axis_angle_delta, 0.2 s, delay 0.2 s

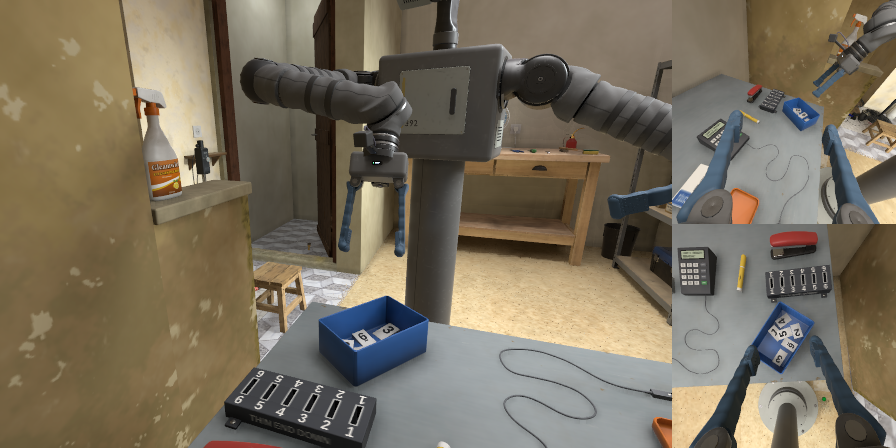R 536 50 187, 41 12 -90, 29 -96 0, 80. L 514 413 279, 41 -84 -36, -89 -45 1, 124. Camera 1058 305 394, -81 -51 -28, -53 85 -1

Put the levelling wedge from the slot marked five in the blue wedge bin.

done
